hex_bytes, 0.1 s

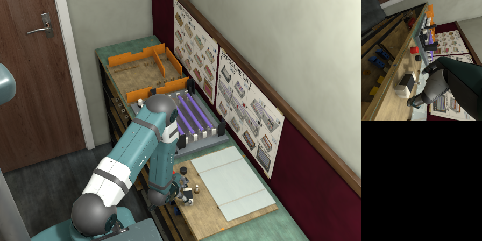R 29 1341 1037, 59 79 14, -9 -11 99, 53, tips 15 0 125, 15 93 126, 6 43 75. Base. Camera 2225, 0 68 73, 100 0 0

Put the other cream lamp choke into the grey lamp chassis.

83A7EF84080080080071D800800800800800800800800800800800800
